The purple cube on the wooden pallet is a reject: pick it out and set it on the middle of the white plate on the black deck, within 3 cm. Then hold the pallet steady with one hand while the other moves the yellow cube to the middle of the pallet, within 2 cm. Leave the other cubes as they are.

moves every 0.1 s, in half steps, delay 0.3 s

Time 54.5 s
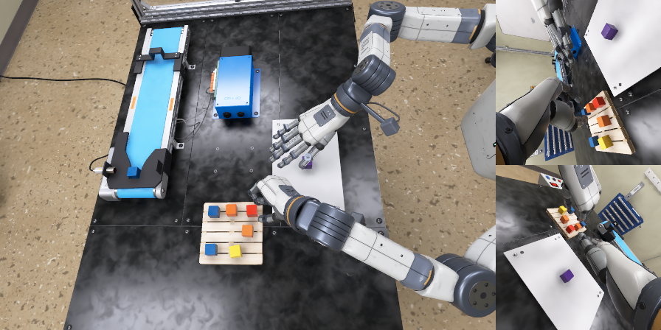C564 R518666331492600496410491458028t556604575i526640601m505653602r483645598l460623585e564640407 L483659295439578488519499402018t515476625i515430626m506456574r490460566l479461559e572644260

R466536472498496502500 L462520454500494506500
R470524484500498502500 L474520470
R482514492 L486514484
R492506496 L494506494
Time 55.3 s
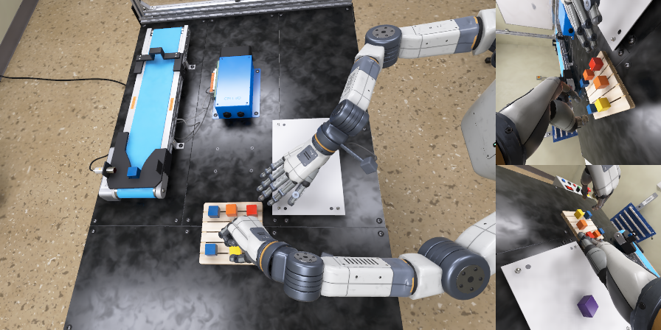C564 R510679320492600496413490451028t556604575i526640601m505653602r483645598l460623585e563645396 L469664280434573484524500403018t515476625i515430626m506456574r490460566l479461559e568642267

R488526492 L504528496500506500500
R492530492 L504538494500508500500
R498524498 L502540496500506500500
R502518502502500498500 L502540498500504500500
R506514504502500494500 L500536500
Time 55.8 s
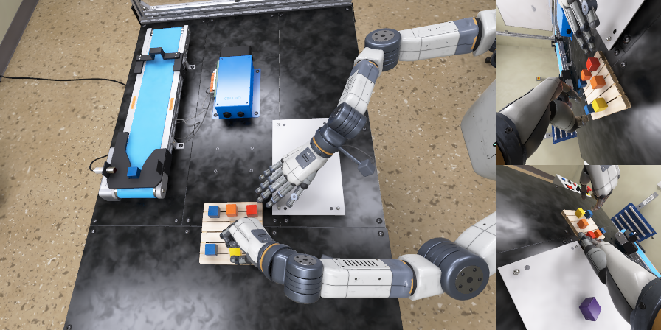C564 R508682319492600495413491451028t556604575i526640601m505653602r483645598l460623585e563648394 L470668279434573486521500402018t515476625i515430626m506456574r490460566l479461559e568644266

R508510504502498494500 L500526498
R508506506504500494500m500499501 L500518500
R506506504m500499502 L500510500
Rm500499502
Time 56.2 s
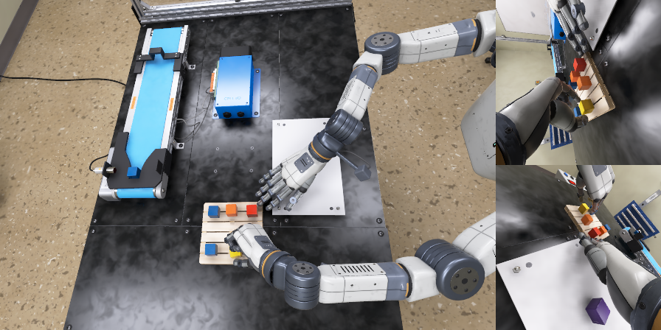C564 R509686319494600496413493451028t556604575i526640601m505654600r483645598l460623585e563649394 L470676279433573487518500402018t515476625i515430626m506456574r490460566l479461559e569648266

Ri501503496m499498503
Rm499496505 Lt500493500i500506500
Ri501503496m499495507
Ri501503495m500494507 Lt500493500i500507500
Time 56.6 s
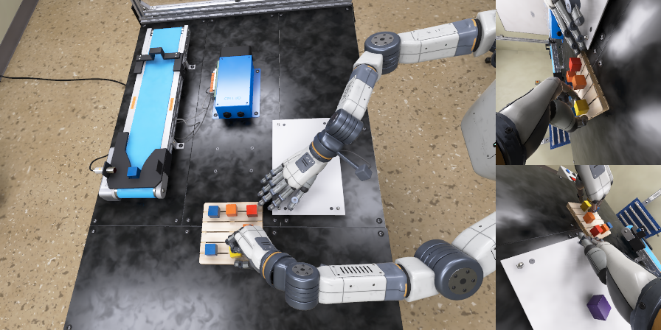C564 R510686320495600498413495451030t556604575i526641600m505657598r483645598l460623585e563649394 L470677279433573487519500402018t515476625i515430626m506456574r490460566l479461559e569649266

Ri501503495m500494507 L500500500t500499499i500503499
Ri500501498m500493507 Lt501493498i501509498m500500499
Ri500502498 Lt501486496i502514496m500500497r500500497l501500498
Ri500500499m500493508 Lt502481494i503518494
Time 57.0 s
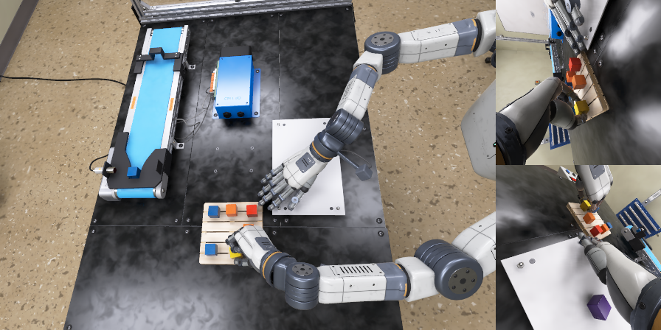C564 R510686320495600497413494451030t556604575i527642599m504656599r483645598l460623585e563649394 L470677279433573487518500402011t515471625i515434626m506456574r490460566l479461559e569649266

Rm500494507 Lm500500497r500500497l501500497
Ri500501499 Lm500500497r500500497l501500497
Ri500502498m500493508 Lm500500497
Ri500502497m500492509 Lm500500497r500500497l500500498
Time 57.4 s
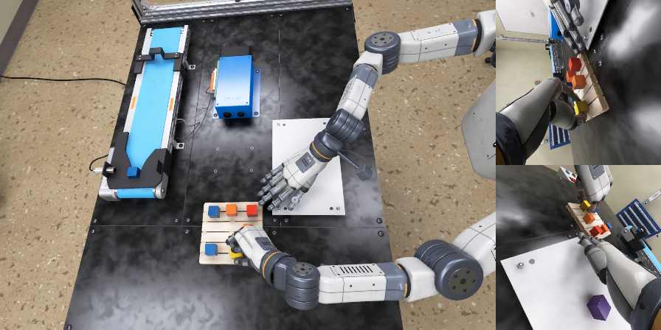C564 R510686320495600497413494451030t556604575i527642600m504655599r483645598l460623585e563649394 L470677279433573487519500402009t515470624i516436626m506456571r490460563l479461558e569649266

Ri500503496 L500498500m500500497r500500497l500500498
Ri500502497 L500490502
Rm500492509 L498478504m500500497r500499497l500499498
Ri500502498m500491509 L494476518
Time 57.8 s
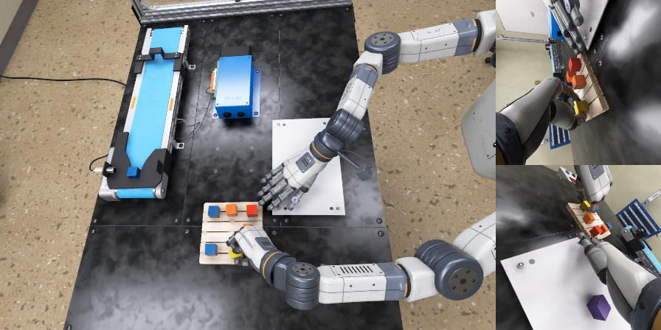C564 R510686319494600497413494451029t556604575i526642599m504655600r483645598l460623585e563649394 L470677279433573487519500402009t515470624i516436626m506456568r490460560l479461555e569649266

Ri501503496 L490482532
L486492542m500499498r500499499l500499499
Rm500491509 L484502544
Ri500502498 L488516534
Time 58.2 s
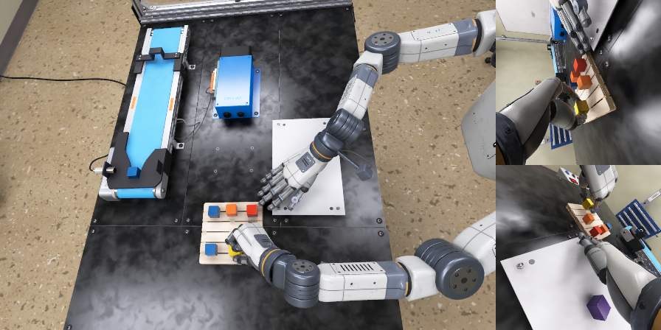C564 R510686319494600497413494451029t556604575i526642599m504654601r483645598l460623585e563649394 L470673281433573487518500402009t515470624i516436626m506456565r490459557l479460552e568647268

L494524524i502518494r499499499l500499499
Ri500502497 L498524512
Ri500501498 L498518502t501487497i501513496
Ri500499500 L498510498t501495499i501505499r501500500
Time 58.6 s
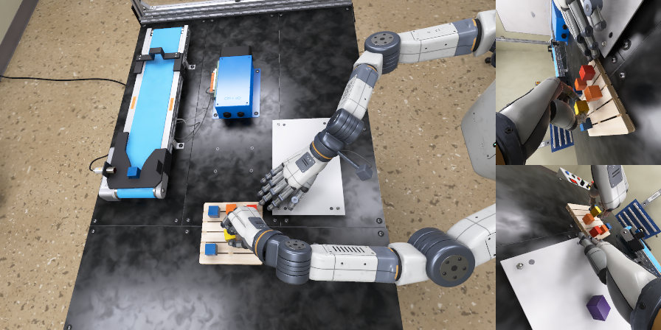C564 R510686319494600497413493451029t556604575i527643598m504654601r483645598l460623585e563649394 L467674289433573487519500402010t515470624i516436626m506455563r490458557l478459551e566647272

Ri500499501 Lt500501500i501499500r501501501l500501501
Rm501492509 Lt500503500i501497500
Lt500505500i500495500
L500502500t500505500i499495500m500501505r500500503l500500501
